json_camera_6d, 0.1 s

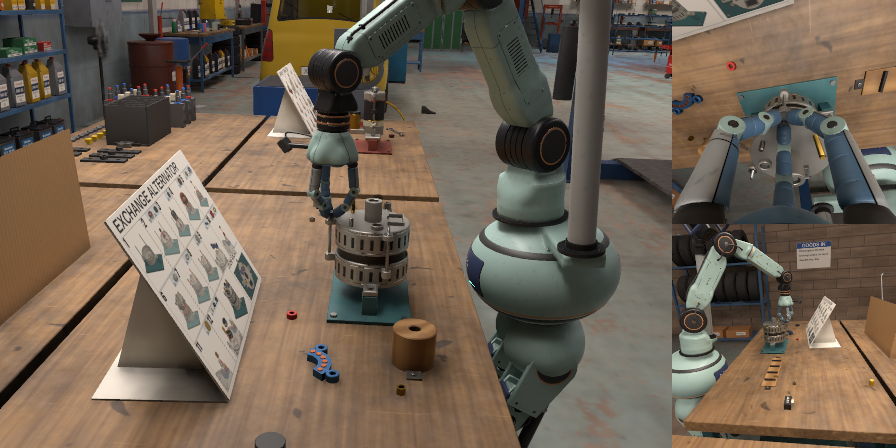R -10 -27 1203, -3 95 32, 68 -21 70, 8, tips 0 -12 146, 10 6 146, -11 6 146. Base. Camera 536, 3 -95 -32
{"arm": {"position": [-0.010, -0.027, 1.203], "rotation": [-0.732, -0.243, 0.637, 0.681, -0.214, 0.701], "gripper": 0.008, "thumb": [0.000, -0.012, 0.146], "index": [0.010, 0.006, 0.146], "middle": [-0.011, 0.006, 0.146]}, "base": [0.000, 0.000, 0.000]}

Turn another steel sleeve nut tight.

{"arm": {"position": [-0.010, -0.028, 1.203], "rotation": [-0.729, -0.245, 0.639, 0.684, -0.214, 0.698], "gripper": 0.007, "thumb": [0.000, -0.013, 0.146], "index": [0.011, 0.006, 0.146], "middle": [-0.012, 0.007, 0.146]}, "base": [0.000, 0.000, 0.000]}
